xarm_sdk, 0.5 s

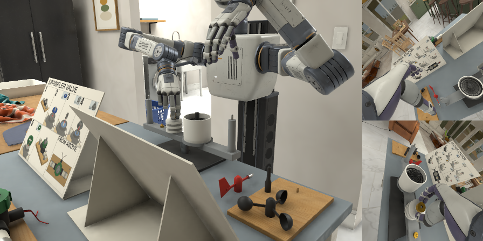R 481 60 141, 0 1 -100, 58 82 1, 32, tips 15 23 124, 24 70 125, 7 70 126, -10 40 66, -21 39 59. L 502 291 347, 0 0 -100, -100 0 0, 96, tips 15 12 123, 21 -106 124, 4 -106 125, -13 -107 122, -28 -104 102. Camera 1124 820 417, -63 -72 -29, -74 67 -3
right.set_servo_cartesian([481.3, 59.6, 141.0, 179.5, -0.1, 144.6])
right.set_gripper_position(285)
right.move_thumb(14.7, 23.0, 124.0)
right.move_index(23.8, 70.2, 125.3)
right.move_middle(6.6, 70.2, 125.6)
right.move_ring(-9.6, 39.8, 66.3)
right.move_little(-21.4, 39.4, 59.3)
left.set_servo_cartesian([501.9, 291.4, 347.1, 180.0, 0.0, -90.0])
left.set_gripper_position(850)
left.move_thumb(15.0, 12.0, 123.1)
left.move_index(21.1, -105.7, 124.2)
left.move_middle(4.0, -106.2, 125.3)
left.move_ring(-12.6, -106.9, 121.5)
left.move_little(-28.2, -104.4, 102.2)

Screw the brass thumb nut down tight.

right.set_servo_cartesian([481.1, 59.4, 140.8, 180.2, -0.2, 131.3])
right.set_gripper_position(85)
right.move_thumb(15.9, 30.5, 123.1)
right.move_index(23.8, 64.3, 124.3)
right.move_middle(6.6, 63.6, 124.2)
right.move_ring(-9.6, 40.8, 64.3)
right.move_little(-21.4, 39.4, 57.3)
left.set_servo_cartesian([501.7, 291.5, 347.2, 180.0, 0.0, -90.0])
